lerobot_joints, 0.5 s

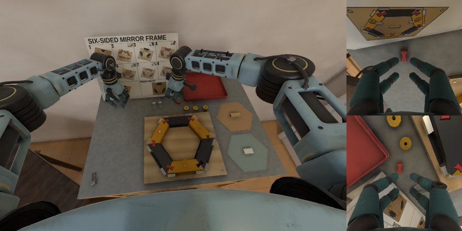R joints 85 16 -101 67 91 -69 -97, 563 -49 67, 6 11 -99, -85 53 1, 22, tips 19 -19 131, 19 19 131, -19 19 131, -19 -19 131. L joints 79 28 -96 57 -89 82 -72, 561 229 37, -14 3 -99, -19 -98 0, 21, tips 19 19 131, 19 -19 131, -19 -19 131, -19 19 131. Torso joints 752. Base. Head -5 58. Camera 124 -5 587, 53 -5 -85, -9 -100 0
{"right_j1.pos": 84.6, "right_j2.pos": 16.5, "right_j3.pos": -101.3, "right_j4.pos": 67.3, "right_j5.pos": 91.4, "right_j6.pos": -68.7, "right_j7.pos": -96.8, "right_grip.pos": 19, "right_thumb_x.pos": 18.8, "right_thumb_y.pos": -18.8, "right_thumb_z.pos": 131.1, "right_index_x.pos": 18.6, "right_index_y.pos": 19.1, "right_index_z.pos": 130.9, "right_middle_x.pos": -18.6, "right_middle_y.pos": 19.2, "right_middle_z.pos": 130.9, "right_ring_x.pos": -18.6, "right_ring_y.pos": -19.3, "right_ring_z.pos": 130.7, "left_j1.pos": 78.8, "left_j2.pos": 28.4, "left_j3.pos": -96.3, "left_j4.pos": 56.9, "left_j5.pos": -89.5, "left_j6.pos": 82.4, "left_j7.pos": -72.0, "left_grip.pos": 19, "left_thumb_x.pos": 18.5, "left_thumb_y.pos": 18.9, "left_thumb_z.pos": 131.2, "left_index_x.pos": 18.6, "left_index_y.pos": -18.7, "left_index_z.pos": 131.3, "left_middle_x.pos": -18.6, "left_middle_y.pos": -19.1, "left_middle_z.pos": 131.0, "left_ring_x.pos": -18.6, "left_ring_y.pos": 19.2, "left_ring_z.pos": 131.4, "t1.pos": 752.0, "forward.pos": 0.0, "left.pos": 0.0, "turn_left.pos": 0.0, "pan.pos": -5.1, "tilt.pos": 58.0}

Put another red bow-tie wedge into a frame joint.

{"right_j1.pos": 81.8, "right_j2.pos": 14.7, "right_j3.pos": -102.5, "right_j4.pos": 61.8, "right_j5.pos": 90.4, "right_j6.pos": -65.3, "right_j7.pos": -93.4, "right_grip.pos": 19, "right_thumb_x.pos": 18.8, "right_thumb_y.pos": -18.9, "right_thumb_z.pos": 131.0, "right_index_x.pos": 18.6, "right_index_y.pos": 19.2, "right_index_z.pos": 130.9, "right_middle_x.pos": -18.6, "right_middle_y.pos": 19.3, "right_middle_z.pos": 130.9, "right_ring_x.pos": -18.6, "right_ring_y.pos": -19.4, "right_ring_z.pos": 130.6, "left_j1.pos": 78.9, "left_j2.pos": 28.6, "left_j3.pos": -96.3, "left_j4.pos": 57.1, "left_j5.pos": -89.5, "left_j6.pos": 82.4, "left_j7.pos": -71.9, "left_grip.pos": 19, "left_thumb_x.pos": 18.5, "left_thumb_y.pos": 18.9, "left_thumb_z.pos": 131.1, "left_index_x.pos": 18.6, "left_index_y.pos": -18.7, "left_index_z.pos": 131.3, "left_middle_x.pos": -18.6, "left_middle_y.pos": -19.2, "left_middle_z.pos": 130.9, "left_ring_x.pos": -18.6, "left_ring_y.pos": 19.3, "left_ring_z.pos": 131.3, "t1.pos": 751.3, "forward.pos": 0.1, "left.pos": 0.0, "turn_left.pos": 0.0, "pan.pos": -5.0, "tilt.pos": 58.0}
